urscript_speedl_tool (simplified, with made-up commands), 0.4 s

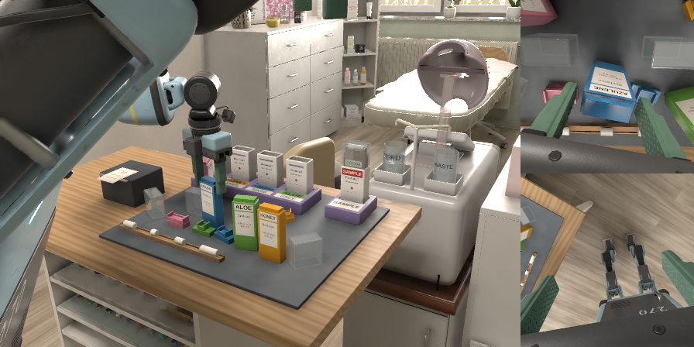R 55 28 528, 0 100 0, 17 0 -99, 110. L -125 424 1015, 0 100 0, 70 0 -71, 63. Base. Camera 534, -1 37 93, 100 4 0

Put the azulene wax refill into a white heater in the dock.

right: speedl(in_tool([0.000, 0.000, 0.000, 0.00, 0.00, 0.00]), a=5)
right: rq_move(0)
left: speedl(in_tool([0.000, 0.000, 0.000, 0.00, 0.00, 0.02]), a=5)
left: rq_move(146)
set_base([0.000, 0.000, 0.000])
